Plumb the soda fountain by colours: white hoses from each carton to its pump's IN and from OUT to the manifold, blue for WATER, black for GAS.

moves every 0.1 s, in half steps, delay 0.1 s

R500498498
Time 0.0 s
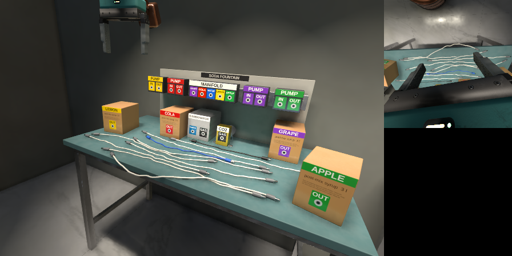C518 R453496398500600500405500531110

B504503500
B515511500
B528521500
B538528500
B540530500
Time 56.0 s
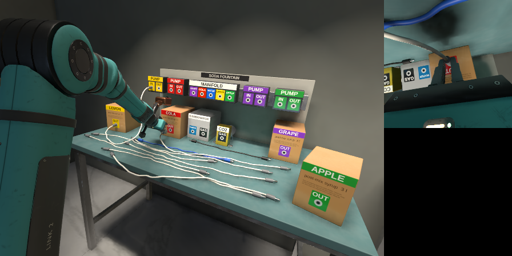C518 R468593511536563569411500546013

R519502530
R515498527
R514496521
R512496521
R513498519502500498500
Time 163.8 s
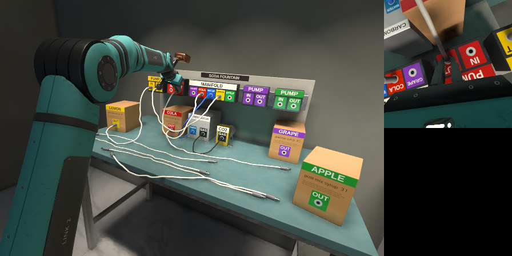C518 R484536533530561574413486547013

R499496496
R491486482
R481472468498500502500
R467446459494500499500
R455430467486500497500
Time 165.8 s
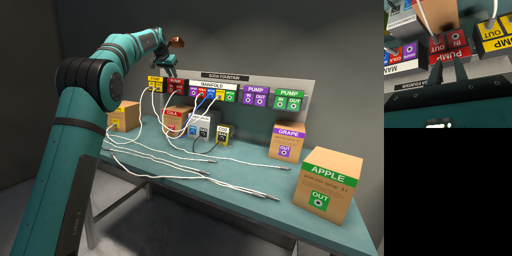C518 R478518531536575556416500554026

R618506389503534496500
R623508384503534496500
R625510383503536496500
R627514385503536496500
R626520387503538496500
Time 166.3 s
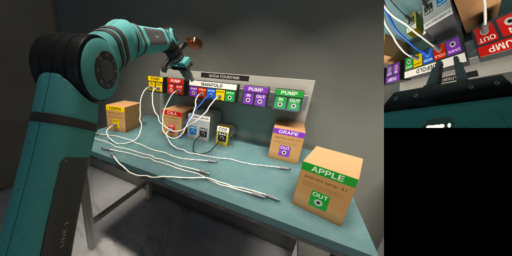C518 R502520508549572548431500572026

R628530391503538496500
R629538394501536494500
R629546398501536494500
R628552401501536494500
R627560407501536496500
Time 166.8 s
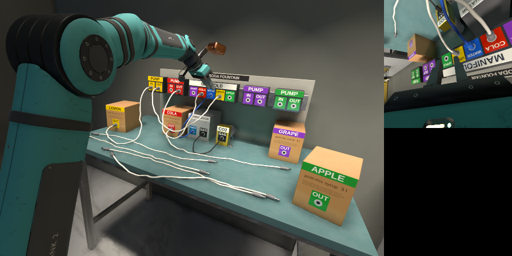C518 R529528486562570535452500588026

R626568411501534496500
R625574417501532496500
R624580421501532494500
R622584425501532494500
R621590429499532494500
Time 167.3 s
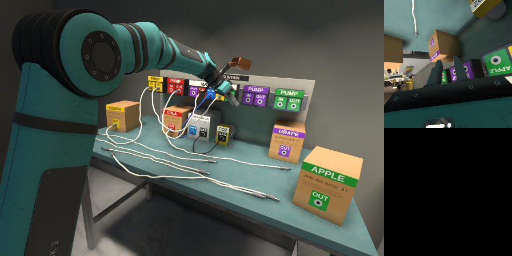C518 R556543469571568520474499597026

R618594432499530496500
R617596436499530496500
R615598436499530496500
R615598438499532494500
R613602437499532496500
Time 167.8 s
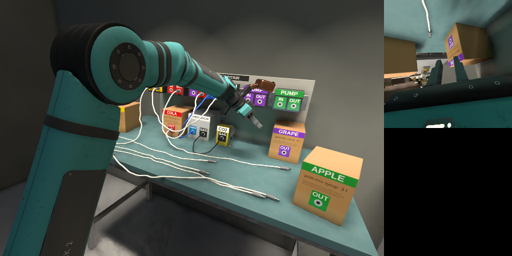C518 R583565454576565502498500600026

R610600441499532496500
R600596445499530496500
R586590453499528496500
R561574466499524496500
R538558479500518498500
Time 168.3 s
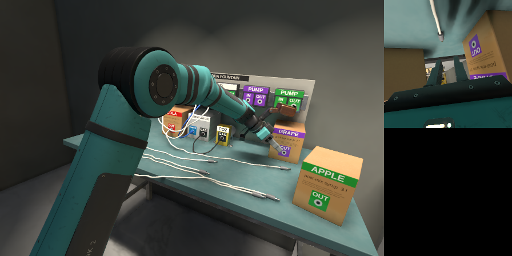C518 R604586443576563485519500598026

R516534489500512498500
R503514494
hold
hold
hold
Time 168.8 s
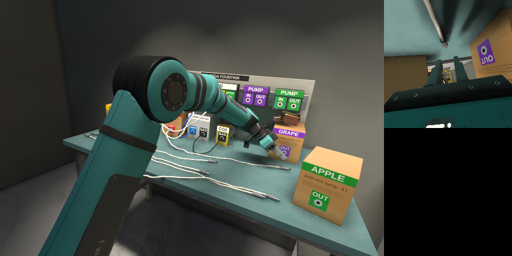C518 R606591442575563481524500597026

hold
hold
R496494501
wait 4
R503510496
R507526495500502500500
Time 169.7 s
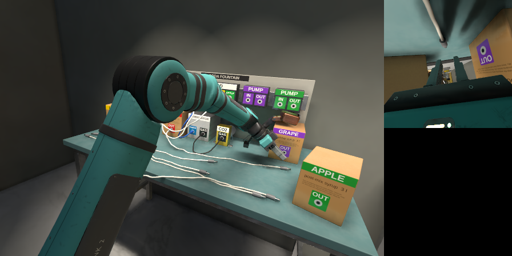C518 R606590442575563481524500597026

R511544494
R511554494
R507550493500502500500
R503542494
R501526496
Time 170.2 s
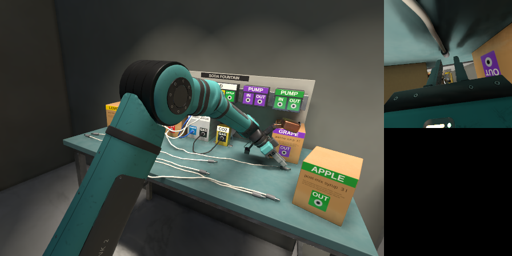C518 R608600441575563480525500597026

hold
hold
hold
R498496500500500500474
hold
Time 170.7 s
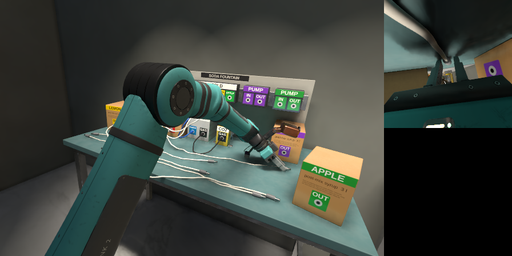C518 R608603441575563480526500597022

hold
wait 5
R496494497
R492478490504500499500
R484456485509498498500
R462428485511492496500
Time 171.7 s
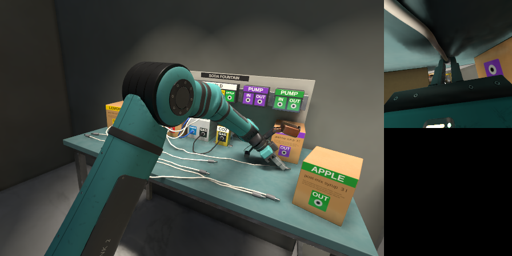C518 R608602440575563481526499597013

R436408492511486498500
R408396505511480498500
R387390518508476499500
R377392528504472501500
R372394533502470500500
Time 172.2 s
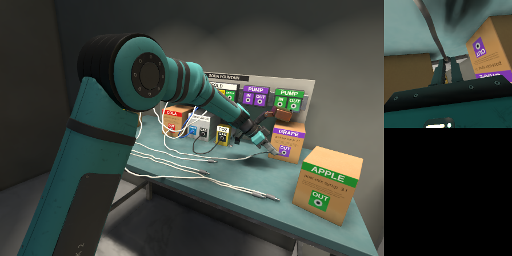C518 R592582441578563494514492599013

R371396537500468500500
R368398541500468500500
R366400543498468500500
R365404546498468502500
R363408550498466502500
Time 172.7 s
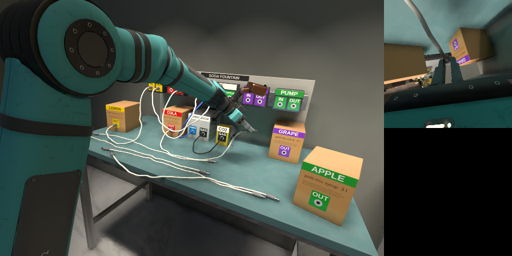C518 R565561449577563511491493599013

R362414552498466502500
R360418556498464500500
R357424559500464500500
R356432565500462500500
R355438571498462500500
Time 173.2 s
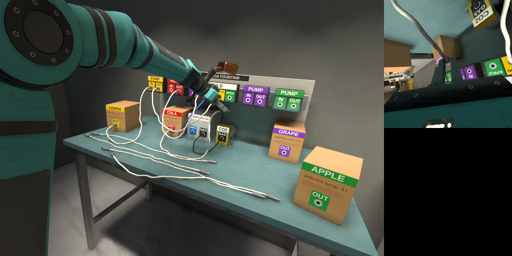C518 R533543462571563531464495593013

R354446575498460500500
R353454581498460500500
R353466583498460500500
R352474589498460500500
R353484593498458500500
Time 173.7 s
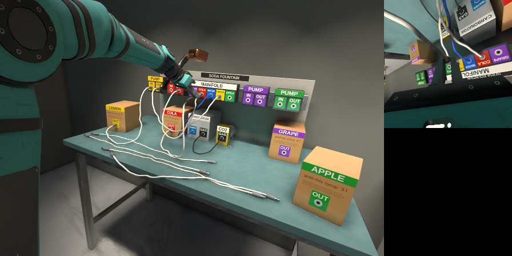C518 R505534477562563547442497581013

R356490600500458500500
R363494605500458498500
R370498612500460498500
R382502625498462498500
R400506634498466500500
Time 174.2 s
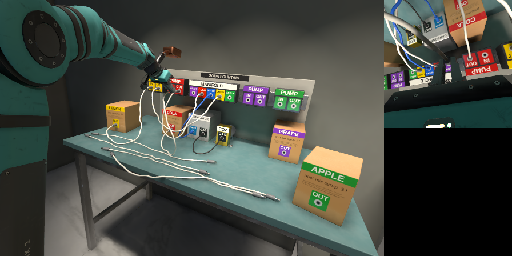C518 R473533501545563563419500559013

R434510638500474500500
R466514632502482500500
R494514609502490500500
R508510581
R510504545
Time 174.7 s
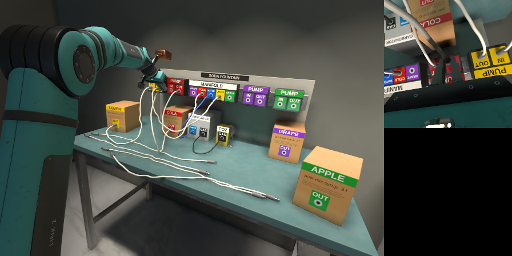C518 R465536527537564568412500548013

hold
hold
R502498498
hold
hold
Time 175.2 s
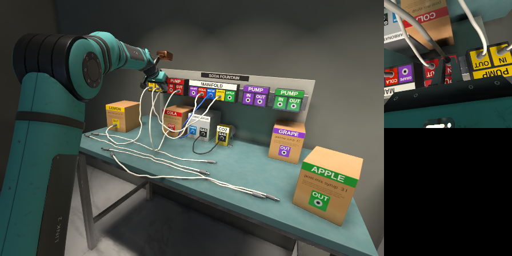C518 R466536529537563568412500548013

hold
hold
R505498495
hold
hold
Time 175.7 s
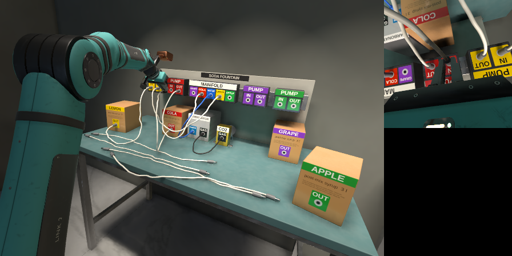C518 R466536529537563568412500548013

hold
hold
hold
R510500514
R519502530
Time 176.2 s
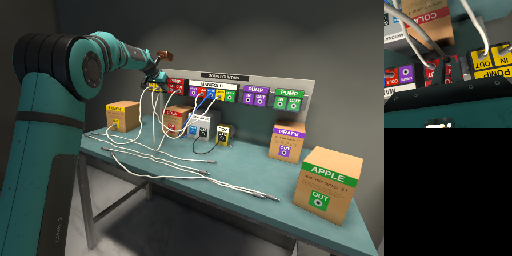C518 R466536530537563568412500548013

R522504535
R517502528
R511496518502500498500
R511496516
R514496521505500497500
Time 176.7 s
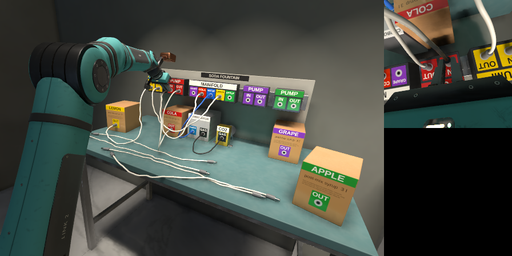C518 R470537536537563568412500548013

R516498525505500495500
R519498530503500484500
R517498530495500471500
R517498530491500462500
R515498529489498459500
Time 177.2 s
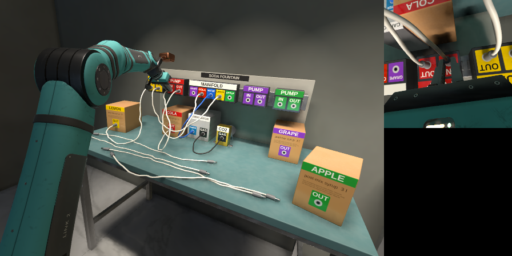C518 R471537538546562564414514549013

R513498527495496471500
R514498523
hold
R516498523507498495500
hold
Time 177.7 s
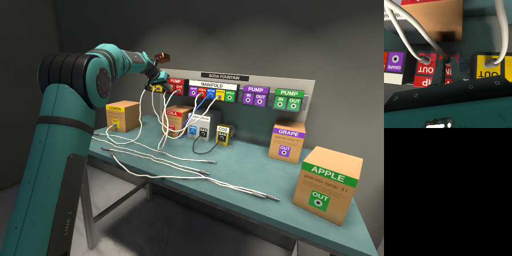C518 R471537538552560560416526547013

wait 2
R516498523515496509500
R516498525523496520500
R516498525529496532500
R516498523528498534500
R512498514520498526500
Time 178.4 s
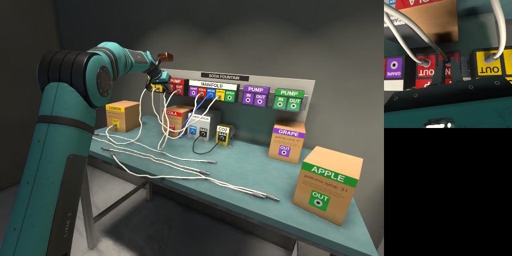C518 R471537538542562566412508548013

R507496505511500516500
R500496498503500507500
R498496491499500504500
R499496494
R502496498500500502500
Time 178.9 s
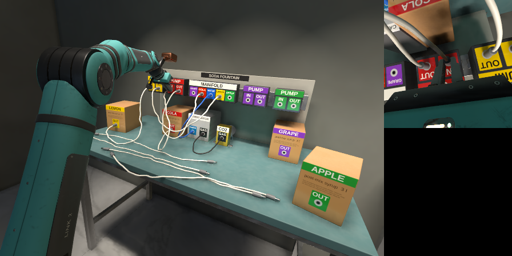C518 R471537538537563568412501548013

hold
hold
R502496498500500500513
R502496498
hold
hold
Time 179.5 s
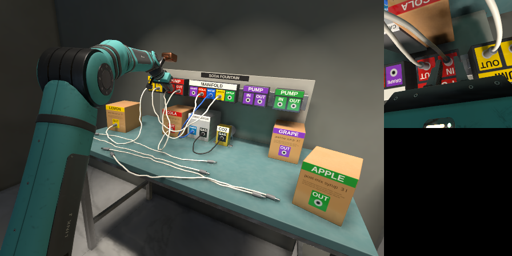C518 R471537538537563568412501548026

R499494494
R493486482
R484478465500498502500
R468472439500492502500
R453476414500486500500
R437490391500474500500
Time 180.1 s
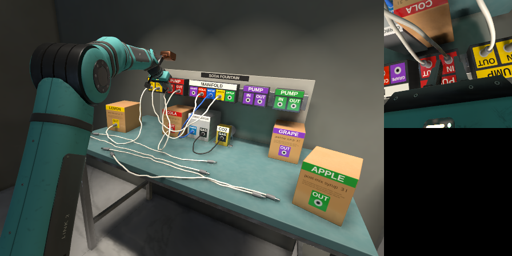C518 R468534532535563569411500546026

R427506377500466500500
R422524370500458502500
R423538368500454502500
R422550370500452502500
R424560372500450502500
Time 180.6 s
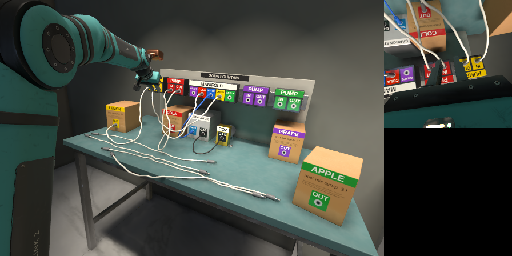C518 R454537510519563575403500524026

R425568376500452502500
R426576381500452502500
R428584385500454500500
R429590387500454500500
R430596392500456502500
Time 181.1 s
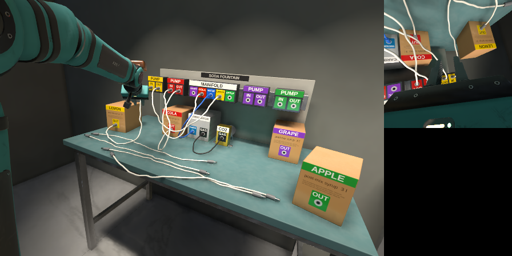C518 R438552484492563578401500490026

R432600394498458502500
R433606398498458502500
R437606401498458502500
R443604412500458502500
R453594426500462502500
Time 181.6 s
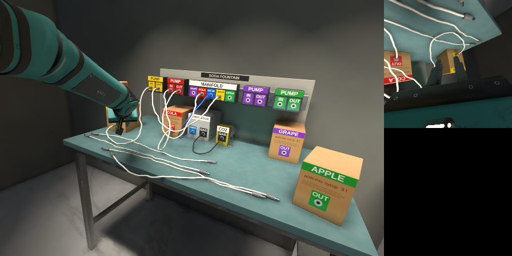C518 R422575461468563570409500458026

R467580449500468500500
R481562468500476500500
R491538484
R497516493500492502500
hold
